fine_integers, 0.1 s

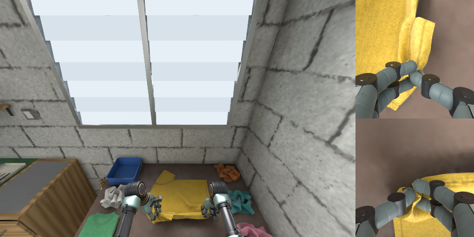R 493 -178 67, 0 8 -100, 0 100 8, 0, tips 0 -6 142, 12 6 144, -12 7 144. L 481 112 114, 4 -36 -93, -100 -1 -4, 0, tips 0 3 141, 12 -6 145, -12 -7 145. Base. Head 0 28. Camera 145 0 880, 88 0 -47, 0 -100 0
49293,-17810,6699,-33,-31376,-1288,0,0,-616,14230,1151,603,14394,-1152,711,14430,48054,11211,11354,20370,-20378,4206,0,0,312,14122,1152,-559,14473,-1151,-730,14490,0,0,0,9,4872

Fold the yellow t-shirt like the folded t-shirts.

47692,-17717,6196,-38,-31303,-1285,0,0,1672,12740,1152,-1103,13503,-1151,-1223,13487,45237,11292,10460,20265,-20167,3988,0,0,-1765,12798,1152,1412,13380,-1152,1270,13449,-5,-12,0,6,4896
